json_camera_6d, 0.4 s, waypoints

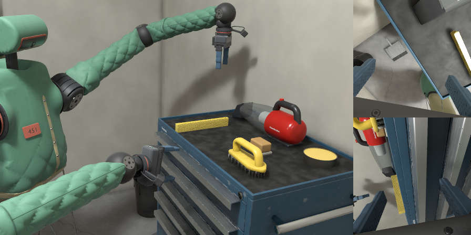R -12 146 1139, 68 4 73, -16 98 10, 84. L 195 -232 1553, -3 95 32, -35 29 -89, 110. Camera 606, 2 -95 -32
{"right": {"position": [-0.012, 0.146, 1.139], "rotation": [0.714, 0.186, -0.675, -0.160, 0.982, 0.101], "gripper": 0.084}, "left": {"position": [0.195, -0.232, 1.553], "rotation": [0.935, 0.135, -0.329, -0.354, 0.287, -0.890], "gripper": 0.110}}

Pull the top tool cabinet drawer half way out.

{"right": {"position": [-0.003, 0.168, 1.152], "rotation": [0.685, 0.224, -0.694, -0.079, 0.969, 0.234], "gripper": 0.075}, "left": {"position": [0.195, -0.232, 1.553], "rotation": [0.935, 0.135, -0.329, -0.354, 0.288, -0.890], "gripper": 0.110}}
